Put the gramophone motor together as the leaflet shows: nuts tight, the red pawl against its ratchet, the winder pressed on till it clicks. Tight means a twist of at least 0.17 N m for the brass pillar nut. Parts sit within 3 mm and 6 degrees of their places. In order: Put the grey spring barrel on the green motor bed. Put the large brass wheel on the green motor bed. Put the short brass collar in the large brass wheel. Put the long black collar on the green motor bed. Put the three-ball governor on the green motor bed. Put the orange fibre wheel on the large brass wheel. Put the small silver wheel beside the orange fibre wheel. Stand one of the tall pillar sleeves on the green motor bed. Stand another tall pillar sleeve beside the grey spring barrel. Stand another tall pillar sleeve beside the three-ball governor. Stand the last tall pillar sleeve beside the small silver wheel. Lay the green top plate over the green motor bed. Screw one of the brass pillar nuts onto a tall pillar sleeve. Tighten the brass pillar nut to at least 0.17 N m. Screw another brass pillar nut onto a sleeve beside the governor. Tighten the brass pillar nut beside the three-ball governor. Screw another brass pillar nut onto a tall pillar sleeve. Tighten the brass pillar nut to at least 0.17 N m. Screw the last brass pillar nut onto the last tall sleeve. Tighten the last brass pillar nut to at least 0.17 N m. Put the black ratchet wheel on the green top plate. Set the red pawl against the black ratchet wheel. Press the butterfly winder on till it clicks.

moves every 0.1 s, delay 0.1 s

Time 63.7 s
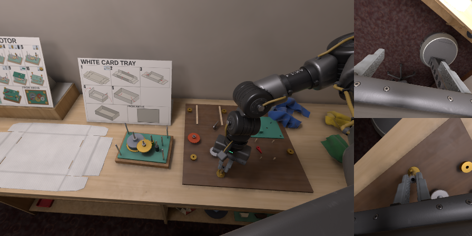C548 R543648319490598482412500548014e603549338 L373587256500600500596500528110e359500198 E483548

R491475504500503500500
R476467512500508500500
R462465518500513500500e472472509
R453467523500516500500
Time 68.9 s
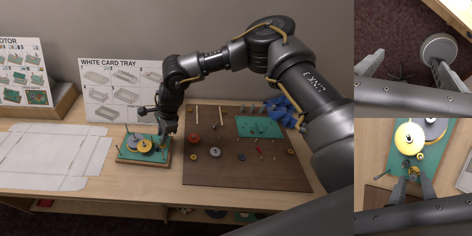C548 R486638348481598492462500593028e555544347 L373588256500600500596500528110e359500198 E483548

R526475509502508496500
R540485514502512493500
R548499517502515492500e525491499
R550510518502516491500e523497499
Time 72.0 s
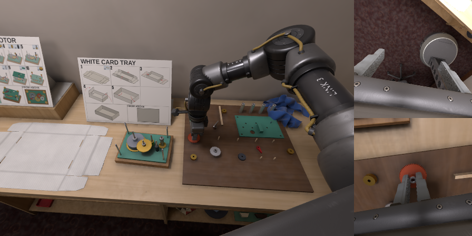C548 R520654359500600500497500600014e570551347 L373587256500600500596500528110e359499198 E483548

R494471498
R485457496
R472449494
R461450491500501499500
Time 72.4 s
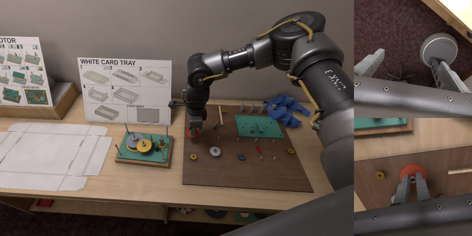C548 R514638358499600500497500600014e567541347 L373587256500600500596500528110e359499198 E483548

R452457489
R445464488
R442474487499501500500e448483492
R440486486e444491490
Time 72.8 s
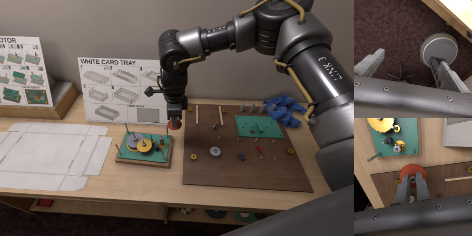C548 R493623353500600500499500600014e549532345 L373587256500600500596500528110e359499198 E483548

R447499488
R461514491
R478520495
R492518498
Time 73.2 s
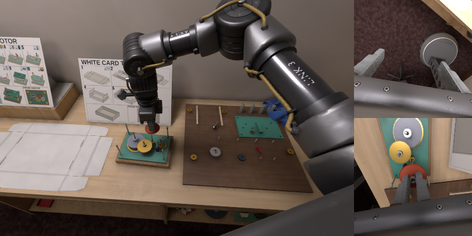C548 R476628349501600499499501600014e532536342 L373588256500600500596500528110e359500199 E483548

R500511500
R501505500
R500501500
R500500500500501500500
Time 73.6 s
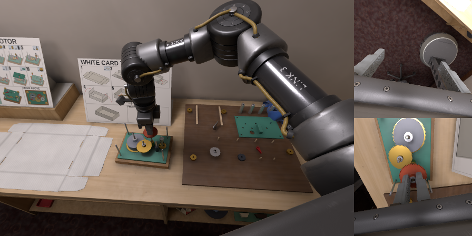C548 R475631349500600500499500600014e531538342 L373588256500600500596500528110e359500198 E483548

R500500500
hold
hold
hold
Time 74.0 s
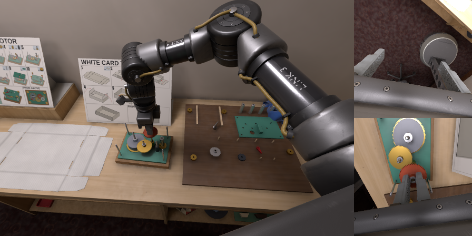C548 R475631349500600499500501600014e531538342 L373588256500600500596500528110e359500198 E483548

R500500500
R500502500
R500504500
R500504500
R500503500
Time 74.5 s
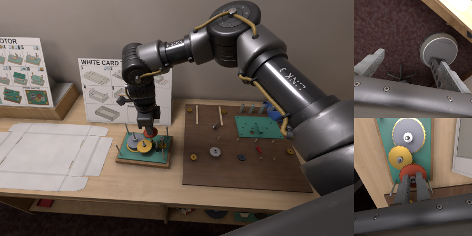C548 R475632349500600499500501600014e531539342 L373588256500600500596500528110e359500198 E483548

R500503500
R500503500
R500504500
R500505500
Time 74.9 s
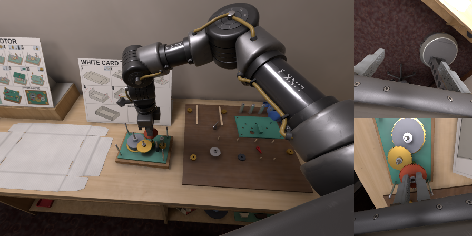C548 R475633349500600499500501600014e531540342 L373588256500600500596500528110e359500198 E483548

hold
hold
hold
R501507500
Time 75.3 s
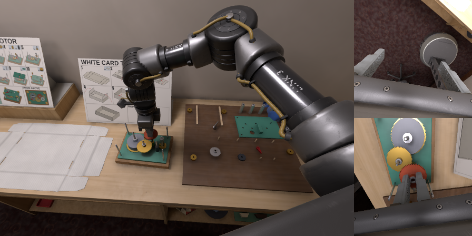C548 R475634349500600499500501600014e531540342 L373588256500600500596500528110e359500198 E483548

R501515500
R500519500
R500518500
R500514500
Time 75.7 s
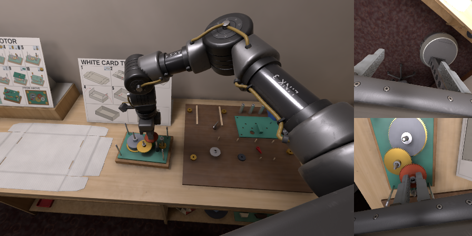C548 R475641349500600499500501600014e530545342 L373588256500600500596500528110e359500198 E483548

R500508500
hold
R501501499
hold
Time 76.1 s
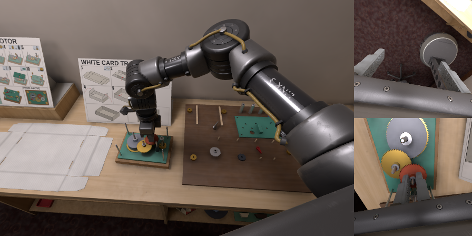C548 R475643349500600500500500600014e529547342 L373588256500600500596500528110e359500198 E483548

R500500500
hold
hold
R501500500500500500515
hold
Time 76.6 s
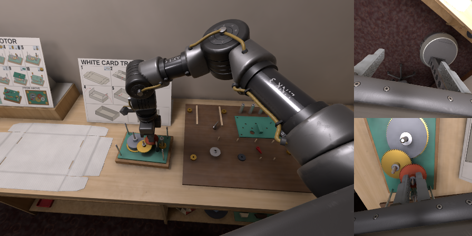C548 R475643349500600499500501600014e529547342 L373588256500600500596500528110e359500198 E483548

hold
R500500500
R500494500
R500485500
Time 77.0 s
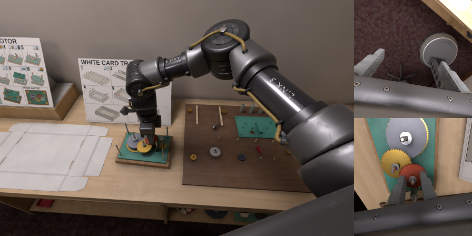C548 R475643349500600499500501600029e530546342 L373588256500600500596500528110e359500198 E483548

R507476499
R520471497
R538475496
R555485494500499500500
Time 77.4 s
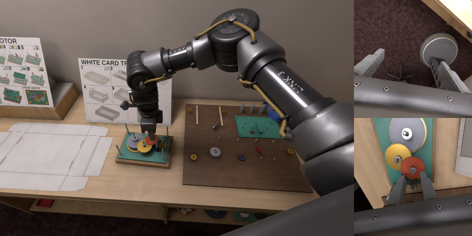C548 R481633349500600500500500600029e539539344 L373588256500600500596500528110e359500198 E483548

R565497493
R568505493500499500500e562496505
R567511493
R565514492
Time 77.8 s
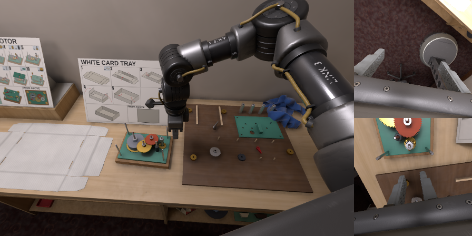C548 R506632346500600500499500600029e564537346 L373588256500600500596500528110e359500198 E483548

R564519492
R563524493500499500500
R554526494
R540525495
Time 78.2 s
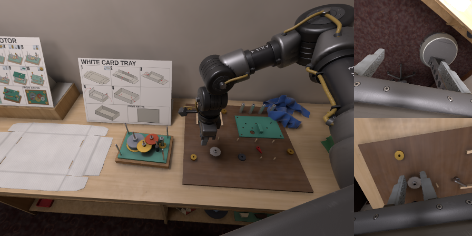C548 R532640343499600501498499600029e588543343 L373587256500600500596500528110e359500198 E483548

R525523496
R511518499
R502511500
R500505500
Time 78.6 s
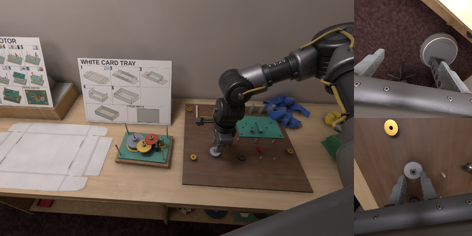C548 R541649341499600501498499600029e594549342 L373587256500600500596500528110e359500198 E483548

hold
hold
hold
R499506500
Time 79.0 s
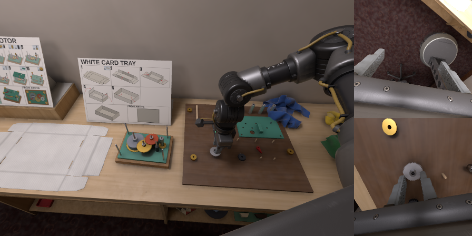C548 R541650341500600501498499600029e593549342 L373587256500600500596500528110e359500198 E483548

R499512500
R500514500e494507503
R500511500
R500506500
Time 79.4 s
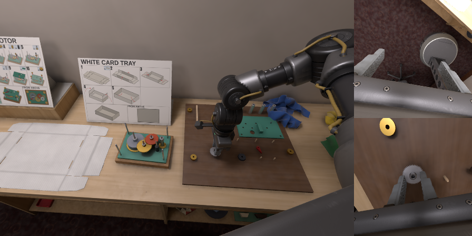C548 R541654341500600500498500600029e592552342 L373588256500600500596500528110e359500198 E483548

R500502499499500500500
R500500500
R500500500500500500500
hold
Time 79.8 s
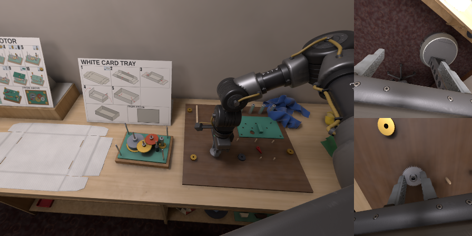C548 R541655341500600500498500600029e592552342 L373588256500600500596500528110e359500198 E483548

hold
R500500500500500500471
hold
hold
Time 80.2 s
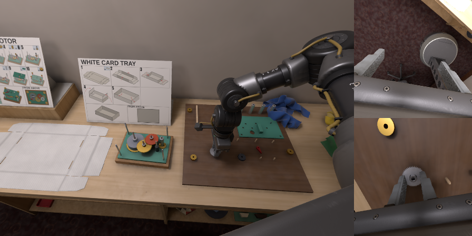C548 R541655341500600500498500600014e592552342 L373588256500600500596500528110e359500198 E483548

hold
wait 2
R500496500
R499488500
R490479500500498500500
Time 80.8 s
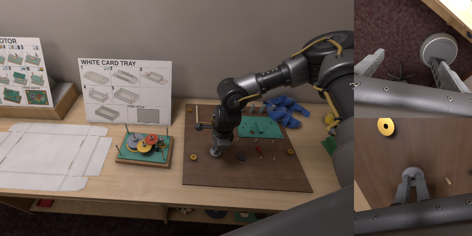C548 R541654341500600500498500600013e592551342 L373588256500600500596500528110e359500198 E483548

R473473500500495500500
R458470500500493499500
R450471500500491499500
R446473501500491500500
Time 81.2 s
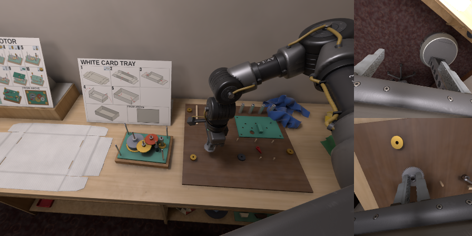C548 R529643342500600500490500600013e579543346 L373588256500600500596500528110e358500198 E483548

R446476500500491500500e450482504
R445478500500490500500e448482501
R444479500500490500500e447484498
R444482500500490501500e449488495
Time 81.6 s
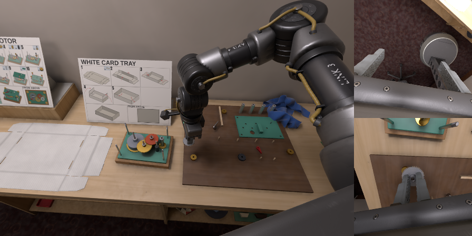C548 R506634342501600500477500597013e557536346 L373588256500600500596500528110e359500198 E483548

R445485500500490501500
R452490500500491500500
R462494500500493500500
R475501500500496501500
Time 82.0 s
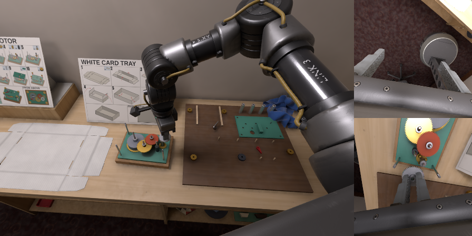C548 R486629342501600500464501593013e539534343 L373588256500600500596500528110e359500198 E483548

R488506500500498501500
R498507500
hold
hold
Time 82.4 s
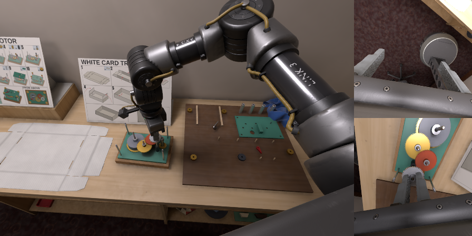C548 R481630342500600499462501592013e536536343 L373588256500600500596500528110e359500198 E483548

R500500500
hold
hold
hold
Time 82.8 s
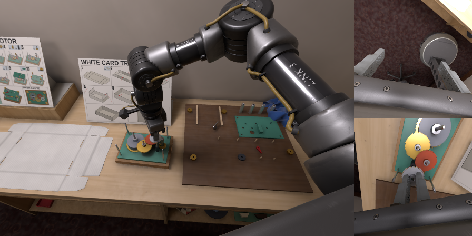C548 R481631342500600500462500592013e536536343 L373588256500600500596500528110e359500198 E483548

R500501501
R500503501
R500504500
R500504500
R500503500
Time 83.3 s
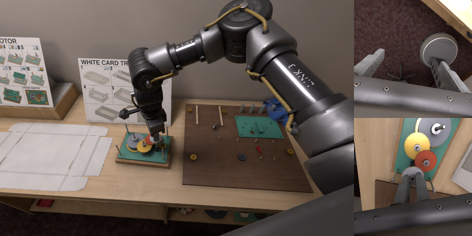C548 R481632342500600500462500592013e536537343 L373588256500600500596500528110e359500198 E483548

R500503500
R500503499
R500504499
R500504500
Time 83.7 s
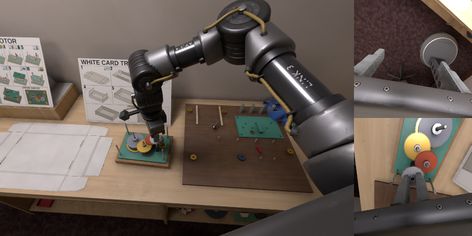C548 R481633342500600500462500592013e536538343 L373588256500600500596500528110e359500198 E483548

R500503500
R501501500
hold
hold
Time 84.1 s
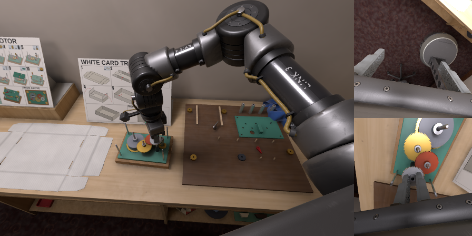C548 R481634342500600500462500592013e536538343 L373588256500600500596500528110e359500198 E483548

hold
R500511500
R500521500
R500520500
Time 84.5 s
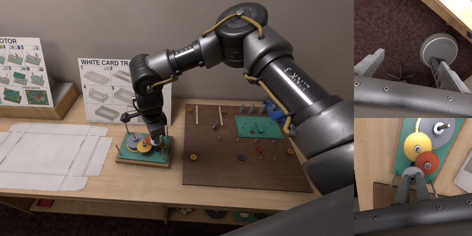C548 R481638342500600499462501592013e535542344 L373588256500600500596500528110e359500198 E483548

R500511501
hold
hold
hold
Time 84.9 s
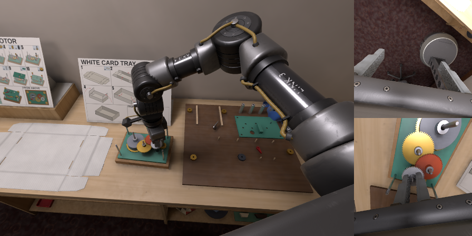C548 R481641342500600500462500592013e535544344 L373588256500600500596500528110e359500198 E483548

R500500500
hold
R500500500500500500510
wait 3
R501495500
